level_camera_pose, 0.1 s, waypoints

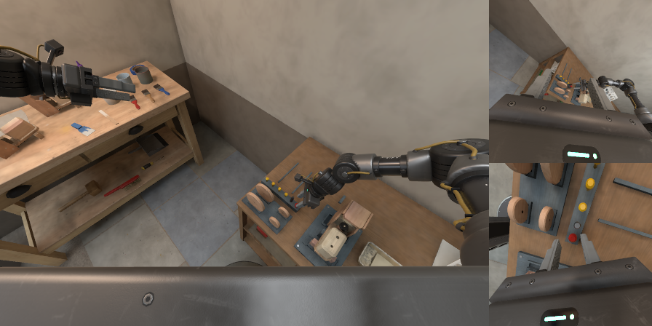R 246 748 319, -25 97 6, 28 1 96, 38. L -318 289 435, 74 50 44, 67 -61 -43, 70. Base. Head 0 55. Camera 1621, 0 82 57, 100 0 0
R562687330475597506528501596038 L420572359574550544567439457070 B500500500 E500500

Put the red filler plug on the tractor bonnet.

R562692330475597507528500596038 L420572359575551543567439456070 E497499
